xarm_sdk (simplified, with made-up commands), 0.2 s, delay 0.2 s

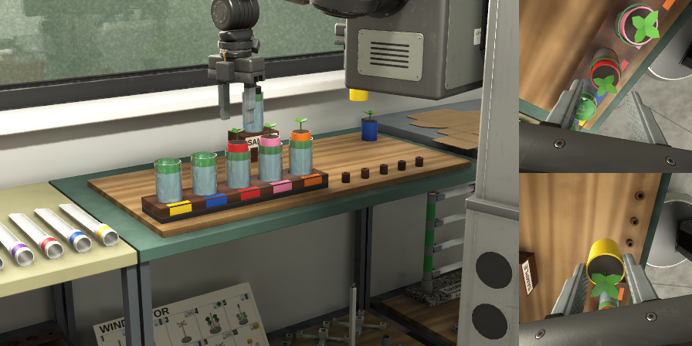R 400 -250 234, 0 0 -100, -100 -9 0, 42. L 457 95 194, 0 0 -100, -100 -9 0, 52. Base. Camera -591 1164 518, 65 -70 -29, -74 -68 -1
right.set_servo_cartesian([399.9, -249.8, 233.6, -179.9, -0.1, -84.9])
right.set_gripper_position(323)
left.set_servo_cartesian([457.3, 94.6, 193.5, -180.0, 0.0, -85.0])
left.set_gripper_position(402)
base.move(0.0, 0.0, 0.0)

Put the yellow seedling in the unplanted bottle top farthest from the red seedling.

right.set_servo_cartesian([400.0, -250.1, 233.0, -180.0, 0.1, -85.1])
right.set_gripper_position(306)
left.set_servo_cartesian([457.3, 94.7, 193.4, -180.0, 0.0, -84.9])
base.move(0.0, 0.0, 1.6)
